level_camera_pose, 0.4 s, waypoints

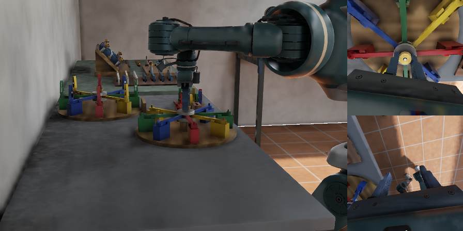R 370 249 1712, 0 100 1, 99 0 17, 69. L 43 332 1458, 0 100 0, 12 0 99, 28. Base. Camera 427, 0 24 97, 100 0 0
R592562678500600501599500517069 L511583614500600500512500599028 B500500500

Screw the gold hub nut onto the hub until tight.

L511583614500600500585500553019
